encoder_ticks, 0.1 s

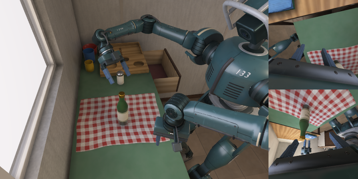R joints 104 56 -102 75 -36 89 -103, 485 -255 1024, -19 70 -69, -87 -44 -21, 107. L joints 122 27 -119 102 -65 73 -65, 440 106 962, 0 1 -100, 77 -64 0, 58. Torso joints 337. Base. Camera 691 351 1544, -31 -66 -69, -91 41 1
3230,2688,892,2902,1639,3065,874,107,3431,2359,693,3214,1309,2877,1303,58,337,0,0,2048

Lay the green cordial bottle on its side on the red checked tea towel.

3181,2694,892,2874,1687,3018,900,107,3434,2330,671,3241,1309,2829,1415,52,336,0,0,2048
